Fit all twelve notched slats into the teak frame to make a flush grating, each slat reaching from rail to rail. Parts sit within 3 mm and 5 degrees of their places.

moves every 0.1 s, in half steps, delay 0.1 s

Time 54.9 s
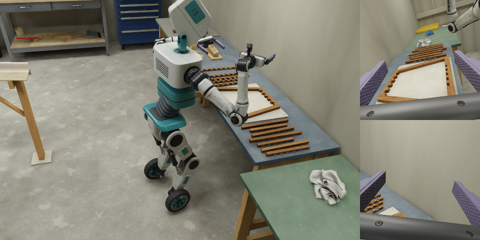C535 R626663663556507582582500443128e591733597 L574709773545507411411513456128e471720821

hold
R500494500 L500494500
R500480500e501480498 L500480500e500482500
R500464500e500464500 L500464500e500466500
R500458500e500458500 L500458500e500458500
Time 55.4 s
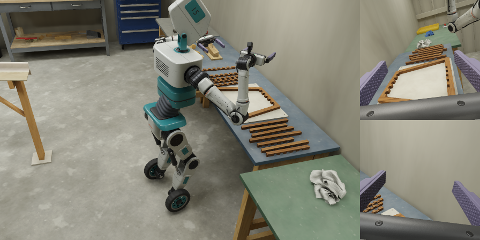C535 R626660663556507582583500443128e591731597 L574706773545507411411513456128e471718821

R500462500e499462502 L500462500e500460500
R500474500e499474504 L500472500e498468499
R500490500 Le500484500
hold
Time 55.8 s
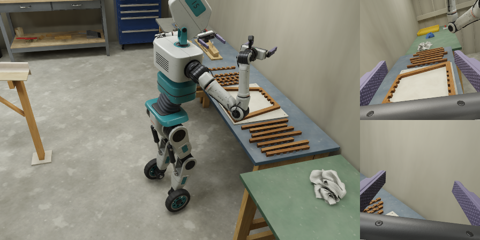C535 R626653663556507582582500443128e591723597 L574699773545507411411513456128e471710821

hold
hold
hold
L506510509503490502460
L513520523508480506460
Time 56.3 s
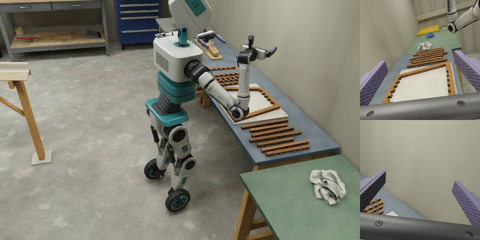C535 R626653663556507582582500443128e591723597 L574699773545507411411513456128e471709821

L521528531511474509460
L530534536511470511500
L535536540510468513460
L538536542510468513460
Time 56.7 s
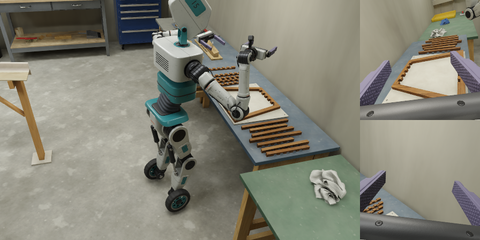C535 R626653663556507582582500443128e591723597 L579705779560516422420511441103e465707821

L541536542510468513460
L544536544510468513470
L543536546509468514500
L540538546506466515500
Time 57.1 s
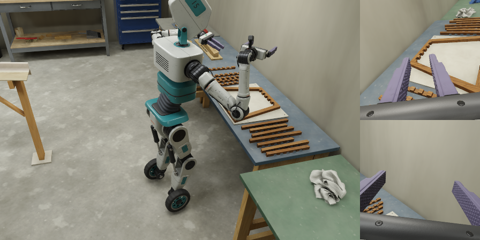C535 R626653663556507582582500443128e591723597 L588713789575529440436509424034e464704822

L536540548506466515500
L532542550506468515500
L528544552503468515500
L521546554503468515500
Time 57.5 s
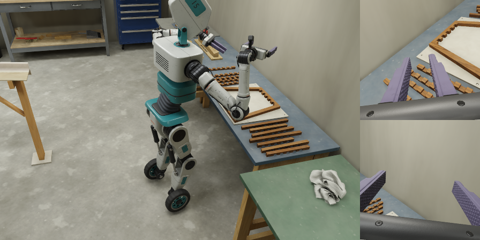C535 R626653663556507582582500443128e591723597 L596722800583540462456507411034e466702822

L511546554503468515500
L504550554502468514500
L495554556499466514500
L486556557499466514500
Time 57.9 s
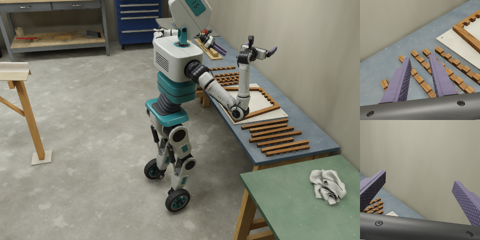C535 R626653663556507582582500443128e591723597 L600733812585550483478504403034e467701823

L478558559499468514500
L469562560497468513500
L467566560497466513500e488500499
L469564554496466512500
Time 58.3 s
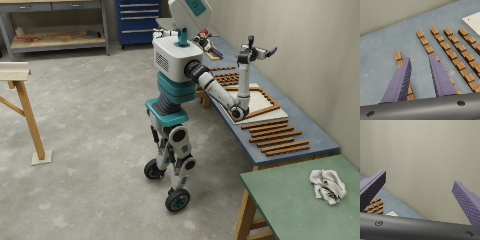C535 R626653663556507582582500443128e591723597 L595746825581559503502502400034e465701822

L479550544496472509500
L488538531497480508500
L496520515499490504500
L499506504
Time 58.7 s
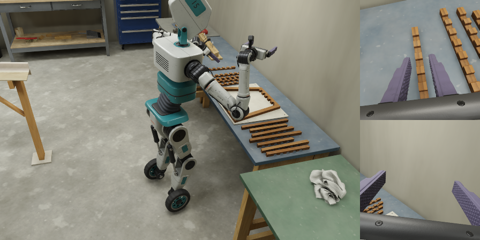C535 R626653663556507582582500443128e591723597 L590757834574565517523500403034e466703822

hold
hold
L518518503
L532538507
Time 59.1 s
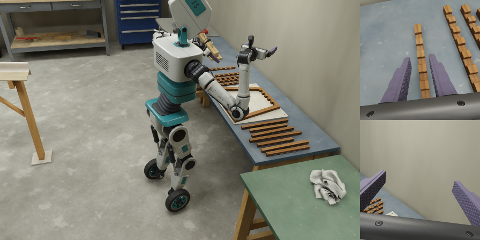C535 R626653663556507582582500443128e591723597 L590758835573565518524500403034e466703822

L529548505
L516546502
L506540502
L502536501
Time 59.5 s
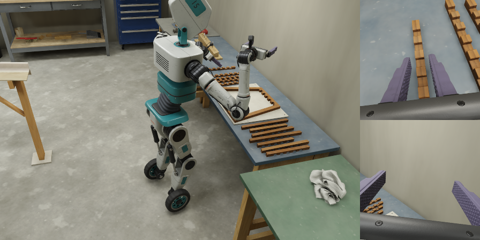C535 R626653663556507582582500443128e591723597 L596769836573566518524500403034e472708822

L500530500
L500522500
L500510500
L500504500
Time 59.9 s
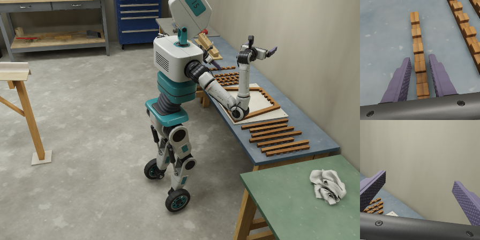C535 R626653663556507582582500443128e591723597 L596774836573566518524500403034e474711821

hold
L500500500500498500465
hold
hold
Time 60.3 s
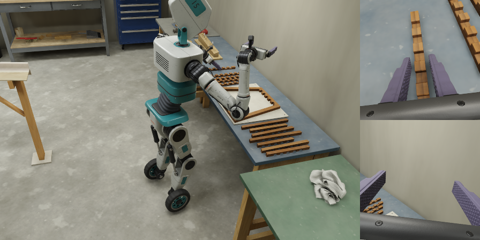C535 R626653663556507582582500443128e591723597 L596775836573565519525500403034e474711821

hold
hold
hold
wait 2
L499486502
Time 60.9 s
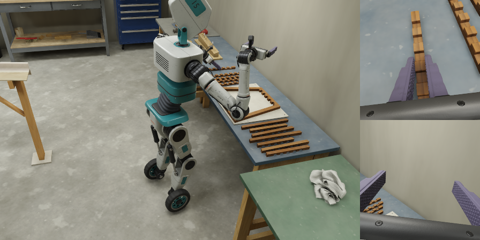C535 R626653663556507582582500443128e591723597 L596775836573565519525500403019e474711821

L499468502
L500452500e495474506
L501440498
L500430500
